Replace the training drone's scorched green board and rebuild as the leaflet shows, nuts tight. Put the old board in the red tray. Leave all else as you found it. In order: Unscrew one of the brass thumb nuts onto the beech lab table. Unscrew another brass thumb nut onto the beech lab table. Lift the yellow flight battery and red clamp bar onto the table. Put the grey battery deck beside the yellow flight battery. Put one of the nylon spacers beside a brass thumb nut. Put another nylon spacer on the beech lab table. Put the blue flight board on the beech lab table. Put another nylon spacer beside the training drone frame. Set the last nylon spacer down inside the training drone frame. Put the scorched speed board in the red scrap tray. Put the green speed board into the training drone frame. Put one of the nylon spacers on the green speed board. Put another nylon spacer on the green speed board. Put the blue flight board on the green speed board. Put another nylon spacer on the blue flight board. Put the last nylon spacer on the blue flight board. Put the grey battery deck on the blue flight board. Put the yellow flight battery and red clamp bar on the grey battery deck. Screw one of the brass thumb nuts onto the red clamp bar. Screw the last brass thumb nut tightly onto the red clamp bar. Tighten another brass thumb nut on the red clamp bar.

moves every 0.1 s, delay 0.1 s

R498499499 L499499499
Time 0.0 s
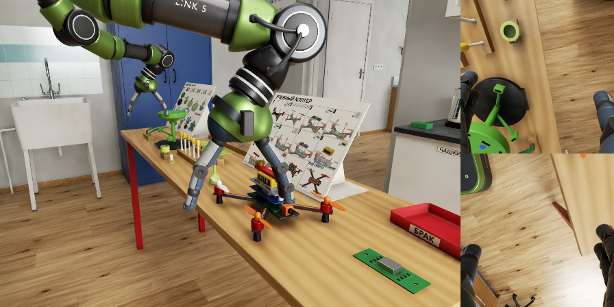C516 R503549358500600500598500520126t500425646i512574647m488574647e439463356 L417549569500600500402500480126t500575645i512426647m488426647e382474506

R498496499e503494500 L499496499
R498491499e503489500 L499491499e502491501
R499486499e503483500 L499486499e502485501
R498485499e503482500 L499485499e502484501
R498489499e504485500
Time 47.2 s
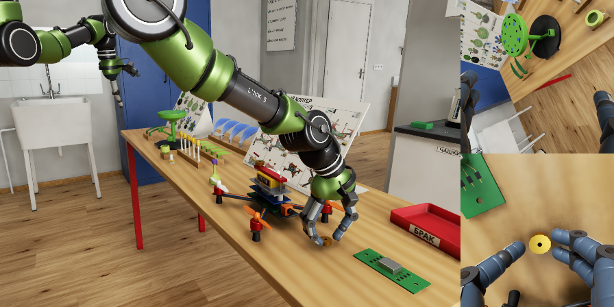C516 R550587396498600500402498481026t500480643i512522645m488523645e470482365 L404523552522570568478572434126t500575645i512426647m488426647e369490446

R490452511500538500500
R488454516500553500500
R487460520499566500500
R487465523499574500500t500499500
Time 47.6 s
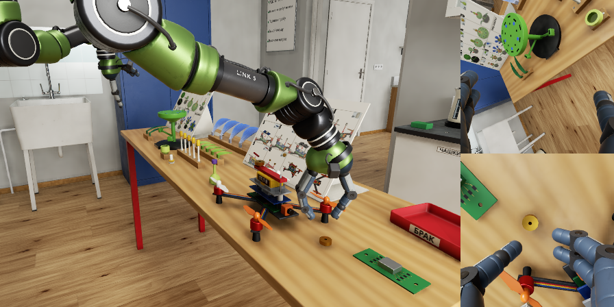C516 R547574399497600501402497518035t500474646i512525647m488526647e462485364 L403523552522570568478572434126t500575645i512426647m488426647e369490445

R487470524499579500500
R486474524500581501500
R485478524502581502500
R484480523505581503500
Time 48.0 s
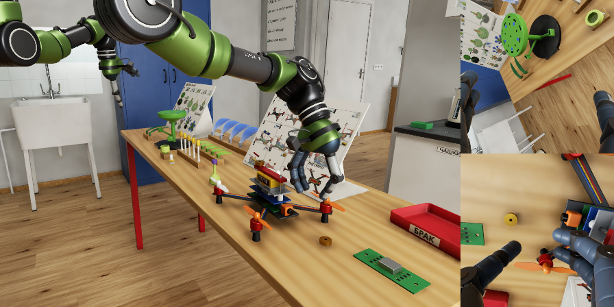C516 R543566407498600504445496583036t500473646i512526647m488526647e466481372 L404523552522570568478572434126t500575645i512426647m488426647e369490446

R484482523506580502500
R483484523507580501500
R483485523506580501500
R482487524504581500500
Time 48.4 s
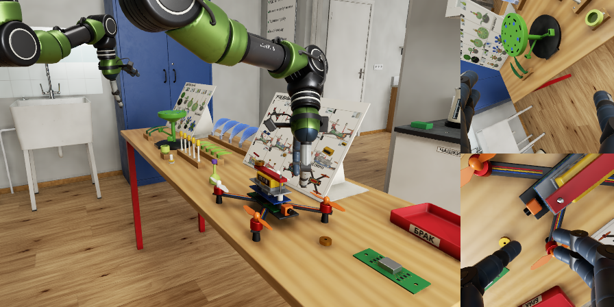C516 R539561415505599511524488596036t500473646i512526647m488526647e473476378 L404523552522570568478572434126t500575645i512426647m488426647e369490445

R483487524503581501500
R483488525501581502500
R483490525501581504500
R482491525500581506500
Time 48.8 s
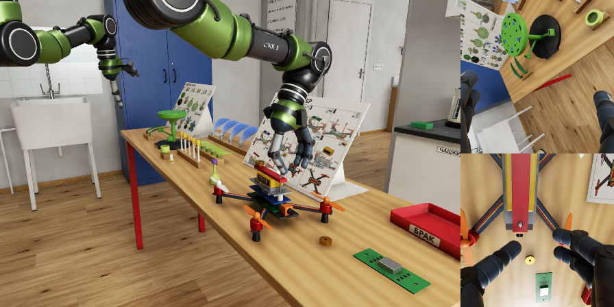C516 R535557422514599506587485546036t500473646i512526647m488526647e475475378 L404523552522570568478572434126t500575645i512426647m488426647e369490445

R483492525501581508500
R483492525503581509500
R483493525505581509500
R483493525506581507500
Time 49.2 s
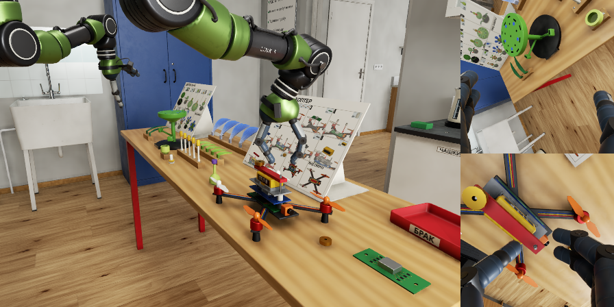C516 R531555430509600497594490466036t500473646i512526647m488526647e474476377 L404523552522570568478572434126t500575645i512426647m488426647e369490445

R482494525506581505500
R482495525505581503500
R482496525504581501500
R483498525503579500500
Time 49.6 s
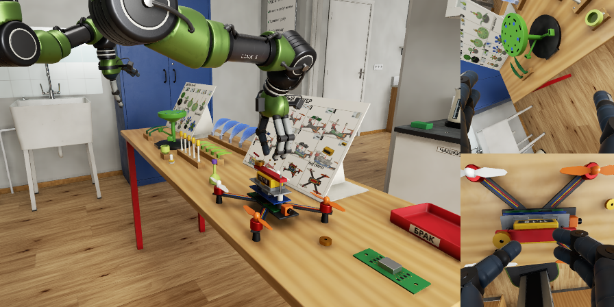C516 R525553437502600496538495408036t500473646i512526647m488526647e464482372 L404523552522570568478572434126t500575645i512426647m488426647e369490445

R485499525503573499500
R488500522503564499500
R491502518503550498500
R493503513503536498500
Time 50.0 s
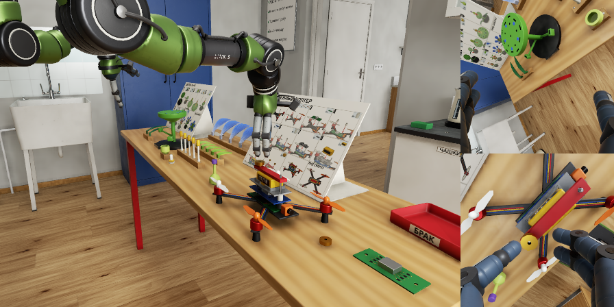C516 R521553444498600496465496406036t500473646i512526647m488526647e455485369 L404523552522570568478572434126t500575645i512426647m488426647e369490446

R496503509502522499500
hold
hold
hold
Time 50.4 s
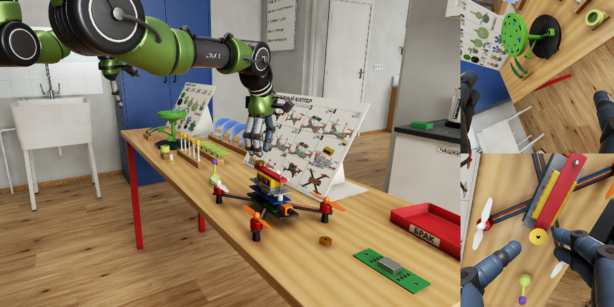C516 R520554447499600498443498418036t500473646i512526647m488526647e452486370 L404523552522570568478572434126t500575645i512426647m488426647e369490446

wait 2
R498506498t500504500i500496500m500496500
R497513497t500503499i500498499m500498499
R497518497t500507498i500495499m500495499
R498518498t500502500i500499500m500499500
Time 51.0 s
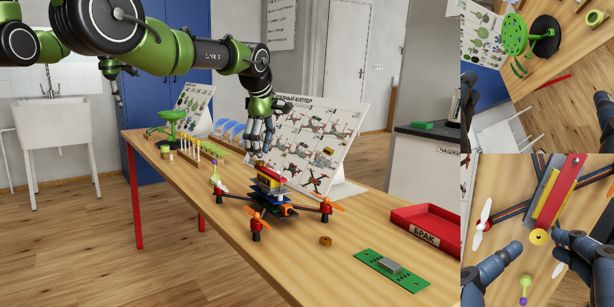C516 R520556446499600498442498418031t500475645i512524647m488524647e452486370 L404523552522570568478572434126t500575645i512426647m488426647e369490446

R499513499t500505499i500496499m500496499
Rt500500501i500499500m500499500
R500503499t500498501i500500501m500500501
Rm500501501
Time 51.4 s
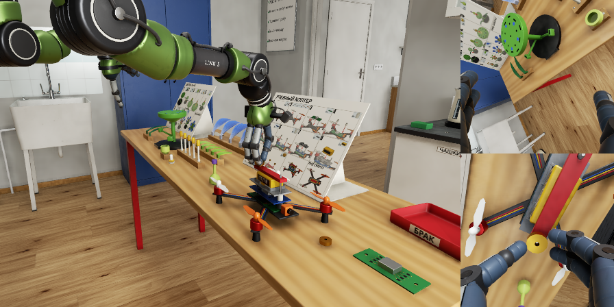C516 R519561446499600498442498418024t500480645i512520646m488521646e453486370 L404523552522570568478572434126t500575645i512426647m488426647e369490446

hold
hold
Rt500505500i500495500m500496500
Ri500494500m500495500
Rt500505500i500494500m500495500
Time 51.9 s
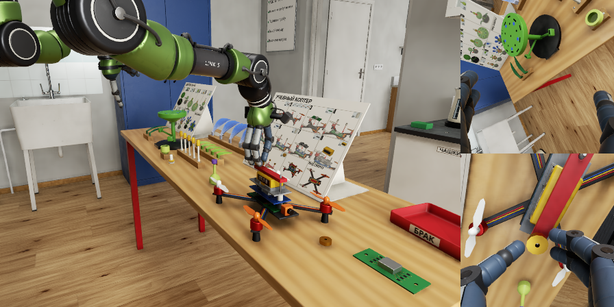C516 R519561446499600498442498418026t500478646i512521647m488521647e453486370 L404523552522570568478572434126t500575645i512426647m488426647e369490446

Rt500501500i500496500m500495500
Rt500509497i500494498m500495498
R500500499t500518492i500487495m500488495
R500502499t500525487i500482491m500483492
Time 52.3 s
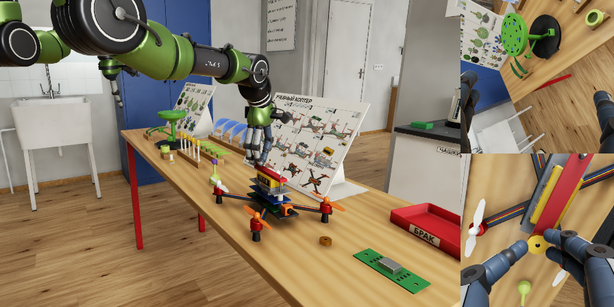C516 R519561446499600498442498418016t500482645i512514647m488516646e453486371 L404523552522570568478572434126t500575645i512426647m488426647e369490446

R499505499t500521490i500485493m500486494
R499508499500499499500t500513494i500487494m500487495
R499510499500497500500t500514494m500486495
R499510499500490500500t500515493i500486494
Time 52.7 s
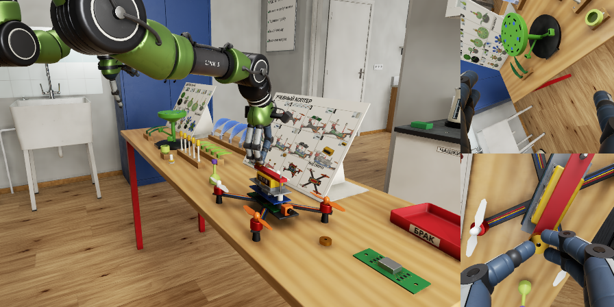C516 R520561447499600499442498418007t500489642i512513646m488514645e453485371 L403523552522570568478572434126t500575645i512426647m488426647e369490446

R499510499500483500500i500485494m500485494
R499510498500477501500t500516492i500484493
R499510498500473501500t500517492m500483493
R498510498500471501500
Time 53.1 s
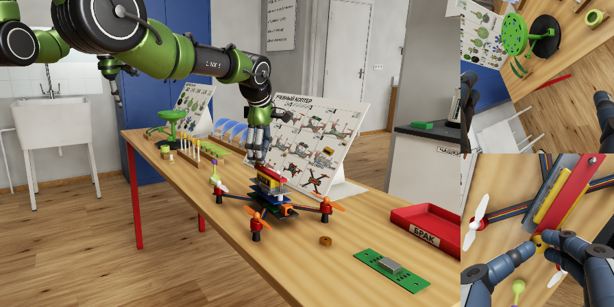C516 R520561447500600499453499412007t500490642i512513646m488515645e454485371 L403523552522570568478572434126t500575645i512426647m488426647e369490446

R498510498499470500500t500518491i500482492m500482493
R498510498500469500500
R498510498500469500500
R498510498500469501500
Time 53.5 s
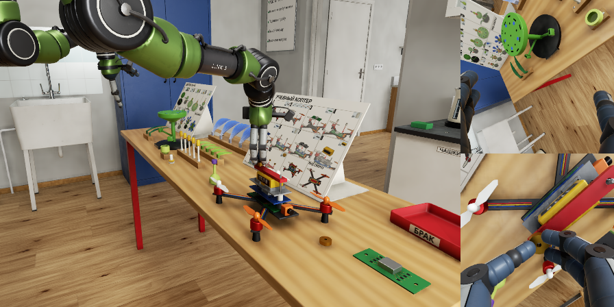C516 R520561447501600498480499402007t500490642i512513646m488515645e456484372 L403523552522570568479572434126t500575645i512426647m488426647e369490446

R499510498500470501500
R499510498499470501500
R499510498500471500500
R499510498500478500500
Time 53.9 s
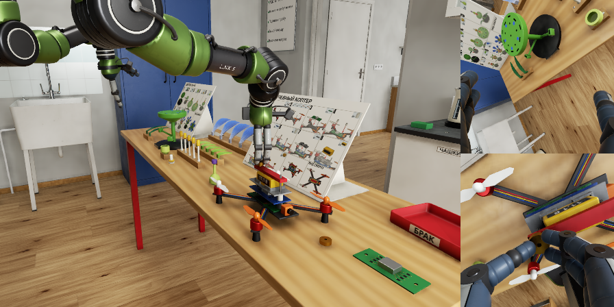C516 R519561447501600499511499401007t500490642i512513646m488515645e460483374 L403523552522570568479572434126t500575645i512426647m488426647e369490446

hold
hold
hold
hold
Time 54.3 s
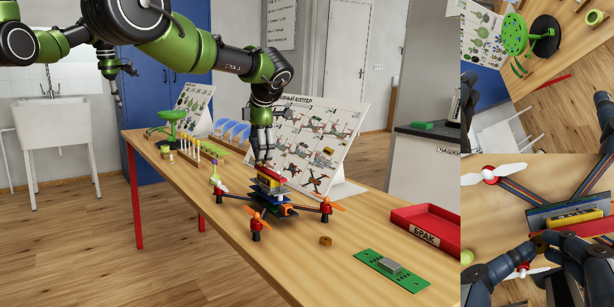C516 R519561447501600499529499404007t500490642i512513646m488515645e462482375 L403523552522570568479572434126t500575645i512426647m488426647e369490446

hold
R499510497499486501500
R499510497499470500500
R499510497498449500500
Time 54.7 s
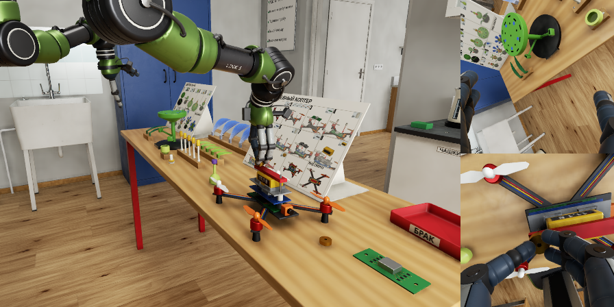C516 R519561447501600499535499406007t500490642i512513646m488515645e463482375 L403523552522570568479572434126t500575645i512426647m488426647e369490446

R499510497498433499500
R499510497497422497500
R499510496497417495500t500519491i500481492m500481492
R499510496498415494500t500520490i500480491m500480491
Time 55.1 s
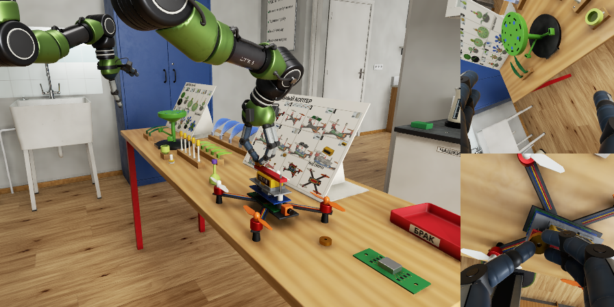C516 R519561447505600498585495447007t500490641i512513646m488515646e471476383 L403523552522570568479572434126t500575645i512426647m488426647e369490446

R500509496498414494500t500522489i500479490m500478490
R501509496499414495500
R502509496500413496500
R503509496500413498500
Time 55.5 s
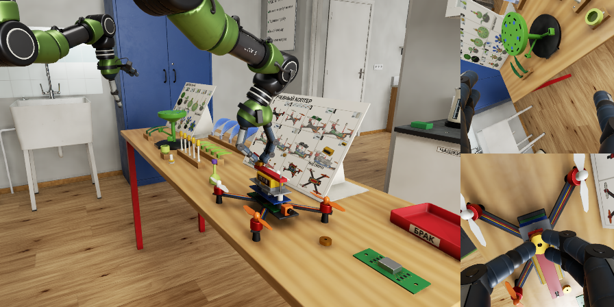C516 R518561446510599505594489531007t500490641i512513646m488515646e475469392 L403523552522570568479572434126t500575645i512426647m488426647e369490446

R503509497499413499500
R504509498498413500500
R504509500496413500500
R503509501495413499500
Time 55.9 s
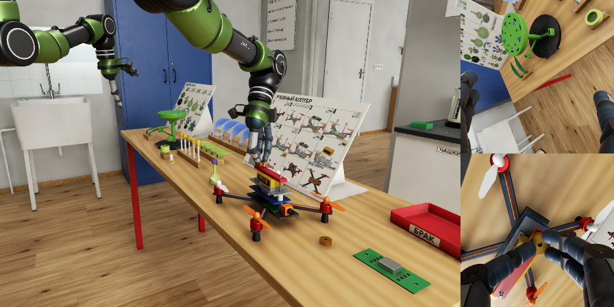C516 R519561445503599511535488593007t500490641i512513646m488515646e474467396 L403522552522570568479572434126t500575645i512426647m488426647e369490446

R502509501494413498500
R501509502493414496500
R501509502494414495500t500521490m500479491
R500509501496413495500
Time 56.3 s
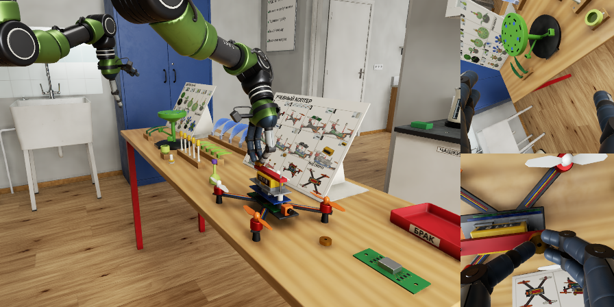C516 R520560446497600504441495580007t500489642i512513646m488515646e464474392 L403522552522570568478572434126t500575645i512426647m488426647e369490446

R500509501498413497500
R499509500499414498500
R499509500500416498500t500521489i500481491m500481491
R499509500501422498500
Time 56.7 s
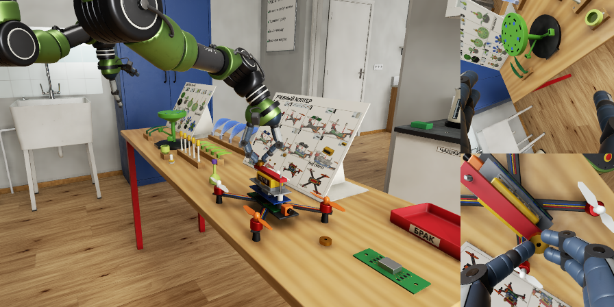C516 R520560446496600499400496505007t500489642i512513646m488514646e456482380 L403522552522570568478572434126t500575645i512426647m488426647e369490446

R498509500501427498500
R498508500501438498500
R499508499501457498500
R499508499501475499500
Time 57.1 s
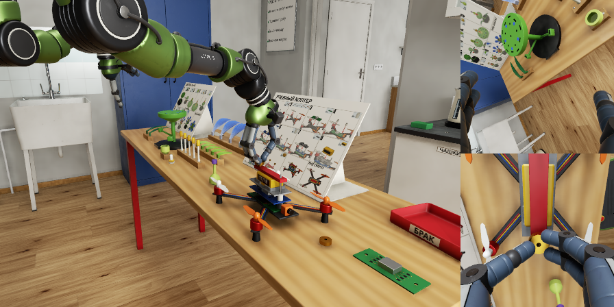C516 R520560447498600498417497445007t500489642i512513646m488514646e453485374 L404523552522570568478572434126t500575645i512426647m488426647e369490446

hold
R499508499501496500500
Rt500522489i500480491m500479491
hold
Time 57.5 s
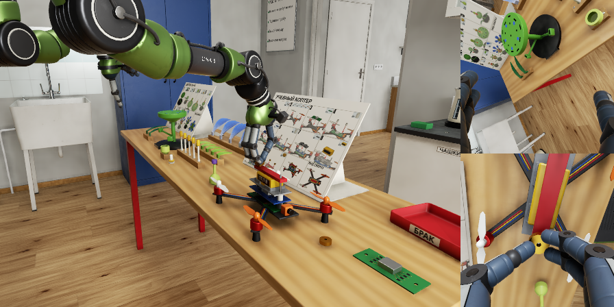C516 R520560447499600498425498433007t500489642i512513646m488515645e453485372 L403523552522570568479572434126t500575645i512426647m488426647e369490446

R499506499t500521489m500480491
R499499498t500512495i500487495m500487495
R499493498500503501500t500499501i500499499m500497499
R499491498500513500500t500492503i500505501m500504501
R499490498500527500500t500490503i500506501
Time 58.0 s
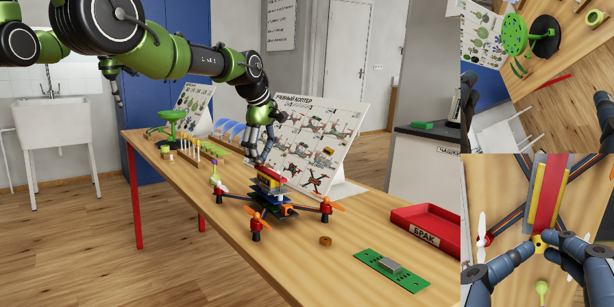C516 R520560446499600498425498434008t500489643i512513645m488514646e452486371 L404523552522570568478572434126t500575645i512426647m488426647e369490446

R499493498500544500500i500506501m500505501
R498496498500558500500t500497501m500502500
R500498499500569499500i500501500
R501499499500575499500
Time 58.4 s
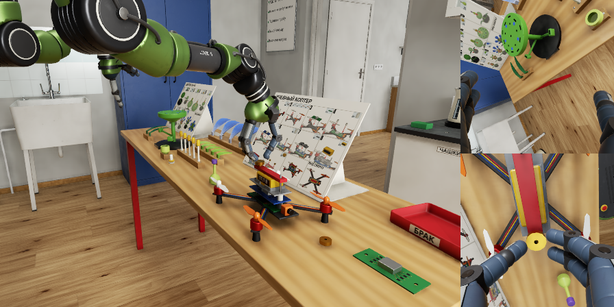C516 R519558446497600499404497472022t500480645i512519647m488519646e452485373 L404523552522570568478572434126t500575645i512426647m488426647e369490446

R502499500500579498500
R502499499500580499500
R501498498501581501500
R500498497502581503500
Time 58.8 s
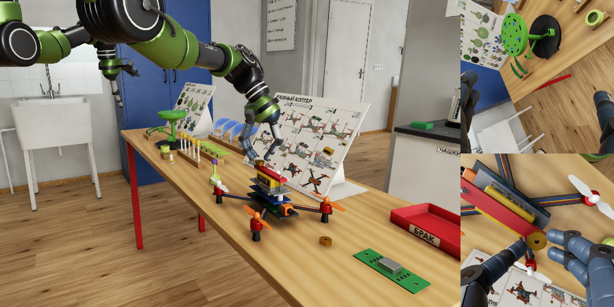C516 R519558446497600502414497550021t500480645i512519647m488519646e457481383 L404523552522570568478572434126t500575645i512426647m488426647e369490446

R499498496504581504500
R499498496505581503500
R498498496505581502500
R498498497504581502500
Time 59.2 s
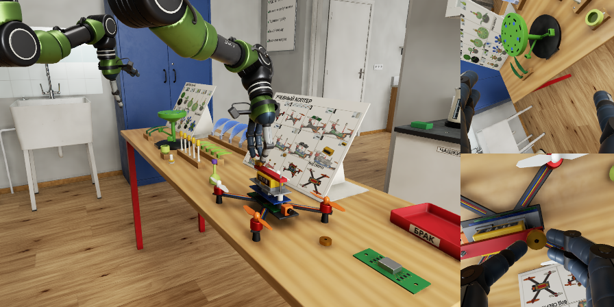C516 R519558446500599510490490599021t500480645i512519647m488519646e467472393 L404523552522570568478572434126t500575645i512426647m488426647e369490445

R498499498503581501500
R497499498502581501500
R498499499501581501500
R498499499500581502500
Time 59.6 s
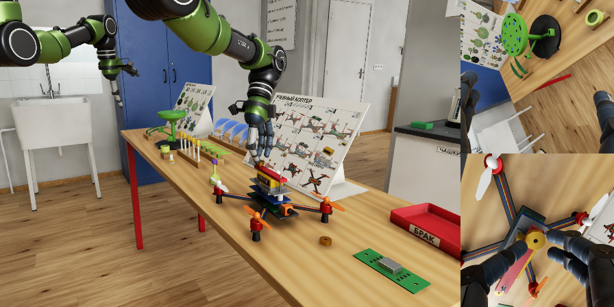C516 R519558446508599510559487580021t500480645i512519647m488519646e471470393 L404523552522570568478572434126t500575645i512426647m488426647e369490445

R498499499499581504500
R499499500499580506500
R499499500500580508500
R500498500502581508500
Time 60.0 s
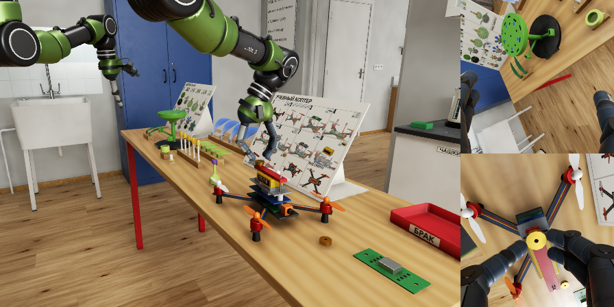C516 R519558446511599501599489510021t500480645i512519647m488519646e473471390 L404523552522570568478572434126t500575645i512426647m488426647e369490445

R500499499503581507500
R500499499504581506500
R499499499504581503500
R499499499503581502500
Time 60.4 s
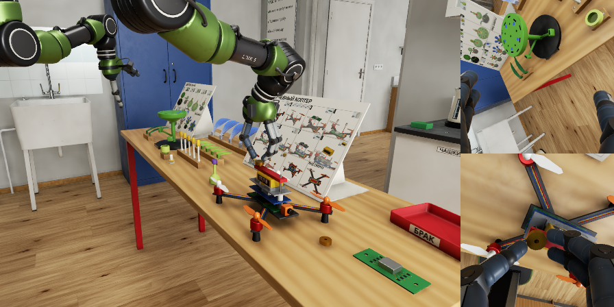C516 R519558446502600497567496425021t500480645i512519647m488519646e467479379 L404523552522570568478572434126t500575645i512426647m488426647e369490445

R499499499502581500500
R500498499502580499500
R500498500502576499500
R501498501502571498500
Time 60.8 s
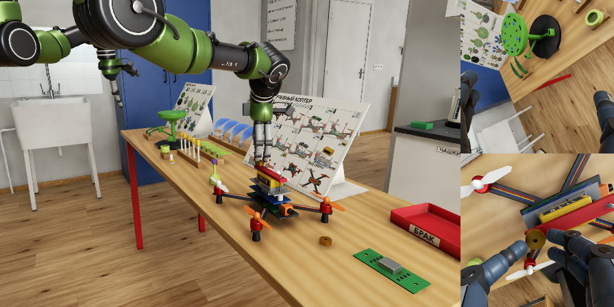C516 R519558446499600496499496400021t500480645i512519647m488519646e459483373 L404523552522570568478572434126t500575645i512426647m488426647e369490445

R501498501502557498500
R501498502502537498500
hold
hold
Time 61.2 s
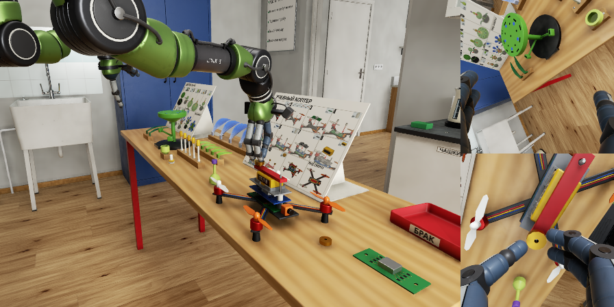C516 R519558446498600498445498416021t500480645i512519647m488519646e453486370 L404523552522570568478572434126t500575645i512426647m488426647e369490446

hold
R500499499500501499500
hold
hold
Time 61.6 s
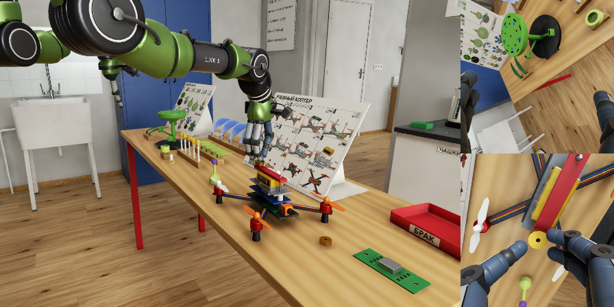C516 R520558447499600499442498418021t500480645i512519647m488519646e452486370 L404523552522570568478572434126t500575645i512426647m488426647e369490446

hold
R499500498t500505500i500495500m500496500
hold
R500500498500499501500t500505500i500495500m500496500
R500500499t500505500i500495500m500496500
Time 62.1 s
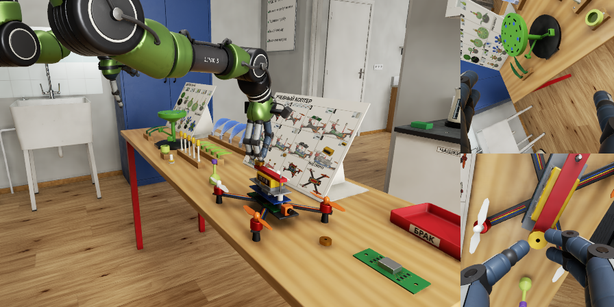C516 R519558446499600499442499419015t500484645i512516647m488516646e452486370 L404523552522570568478572434126t500575645i512426647m488426647e369490446

R500500499m500496500
R500500499500500500500t500502500i500499500m500499500
R500503499t500505498i500496499m500497499
R499506499t500502500i500499500m500499500
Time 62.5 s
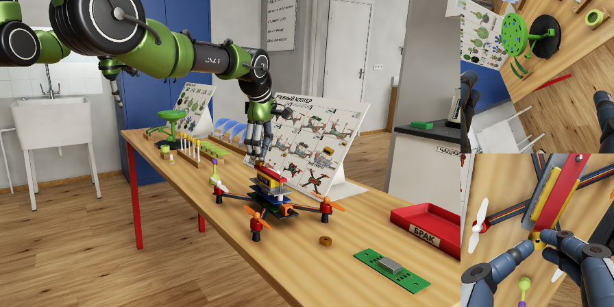C516 R520558446499600498443498418007t500488645i512511647m488512646e453486370 L404523552522570568478572434126t500575645i512426647m488426647e369490446

R499506499500496500500t500505498i500496498m500497499
R499504499500489500500t500498501i500501501m500499501
R498503498499473500500t500497501i500501501
R498503498499457500500t500495502
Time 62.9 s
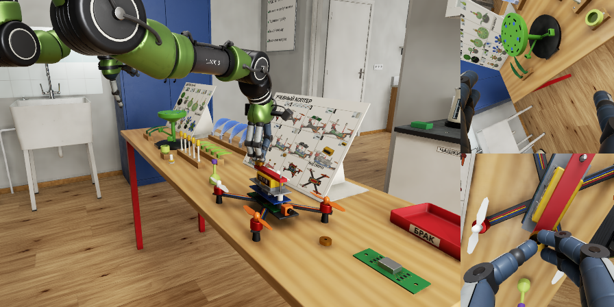C516 R520559447499600499445498416001t500492644i512509646m488510646e453486370 L404523552522570568478572434126t500575645i512426647m488426647e369490446

R498503498499441500500m500501501
R498503498500430501500t500495502i500502501m500502501
R498504498501423501500
R497504499501419501500i500501500
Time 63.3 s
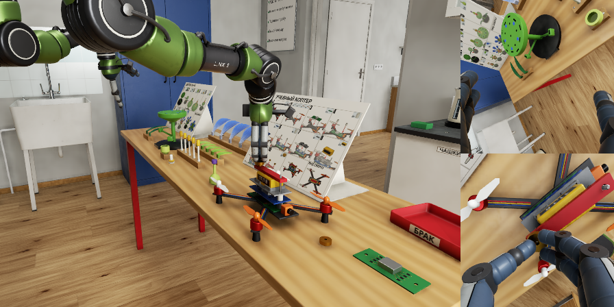C516 R520559446501600496502496400003t500489645i512510647m488510647e459483373 L403523552522570568478572434126t500575645i512426647m488426647e369490446

R497504499500417501500t500496502m500501500
R496504498499417500500
R496504498497417498500
R496504497497417496500
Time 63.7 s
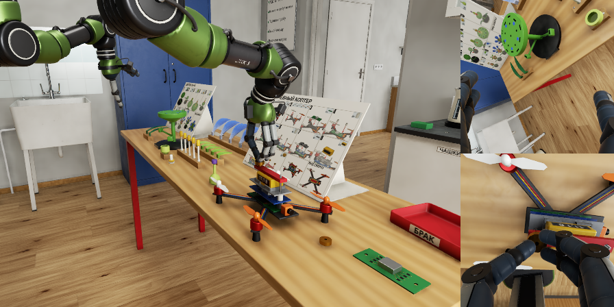C516 R520559447505600498576495435004t500489645i512511647m488511647e470476382 L403523552522570568478572434126t500575645i512426647m488426647e369490446

R496504496497417495500t500495503
R496504495498416495500
R497505494499417496500
R498505493500417497500
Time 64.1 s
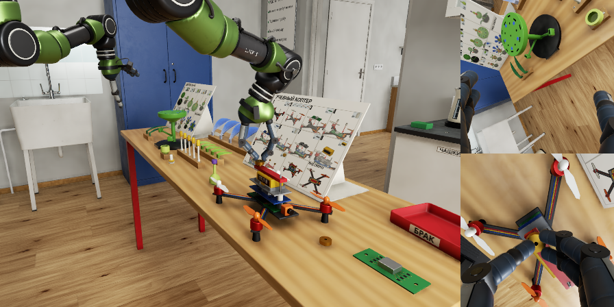C516 R519558447511599502599489504005t500488645i512511647m488511647e474471389 L403523552522570568479572434126t500575645i512426647m488426647e369490446

R500505493499417499500
R500506494498417500500
R501506495497417500500
R501506496495417500500
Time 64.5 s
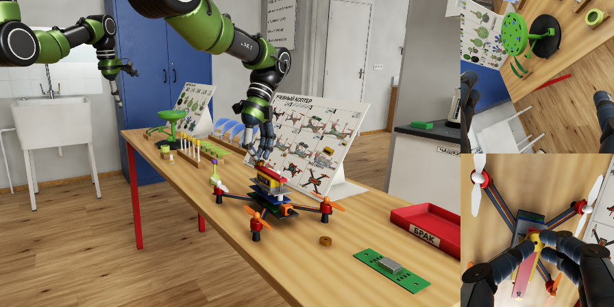C516 R519558446508599511562486577005t500489646i512511647m488511647e473469393 L403523552522570568479572434126t500575645i512426647m488426647e369490446

R502505497494417499500
R502505497492416498500
R502505498493416497500
R501505498493416496500
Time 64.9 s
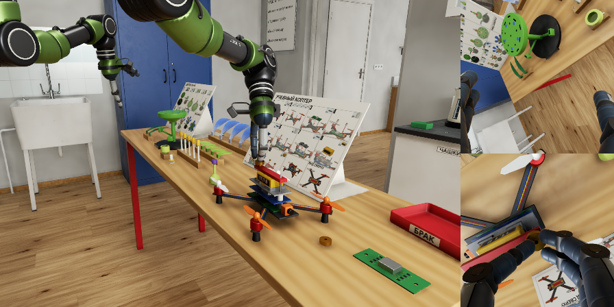C516 R519558446498600510483490598004t500489645i512511647m488511647e468471394 L403523552522570568478572434126t500575645i512426647m488426647e369490446

R501505498495417496500t500494502
R500505498498417496500
R500504498499417497500
R500504498500417498500t500492503
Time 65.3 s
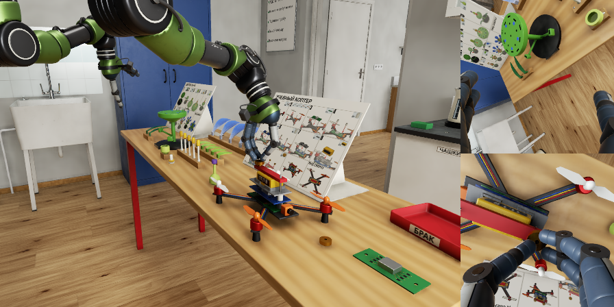C516 R519559446496600501414496551004t500490645i512511647m488511647e459479386 L403523552522570568478572434126t500575645i512426647m488426647e369490446

R500504498501419498500
R501504498501424499500
R501504499502432498500
R501504499502451498500
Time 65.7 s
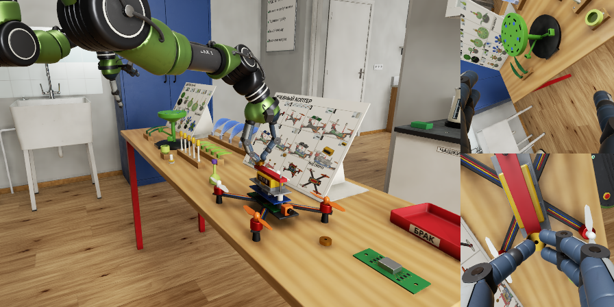C516 R519559446497600498408496462005t500489645i512511647m488511647e453485373 L404523552522570568478572434126t500575645i512426647m488426647e369490446

Rt500492503
R501504499501487499500
hold
Rt500491503
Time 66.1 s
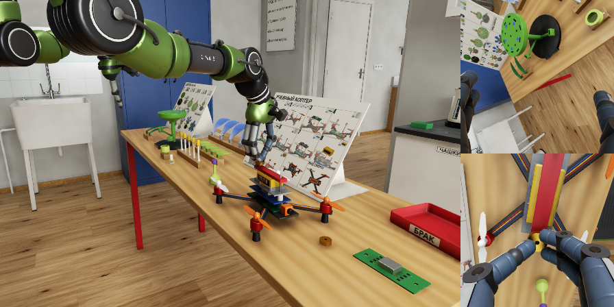C516 R520559446499600499424498434004t500490645i512511647m488511647e452486371 L404523552522570568478572434126t500575645i512426647m488426647e369490446

Rm500499500
Ri500499500
R500503499t500490504
R500500499
R500497499500503501500
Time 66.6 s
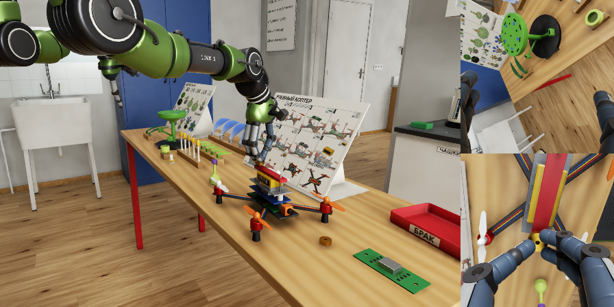C516 R520559446499600499426498433005t500489646i512510647m488510647e452486371 L404523552522570568478572434126t500575645i512426647m488426647e369490446

R500496499500517501500t500492503
R499495499500533500500t500504498
R499496498500551500500t500507497
R499497498500564500500
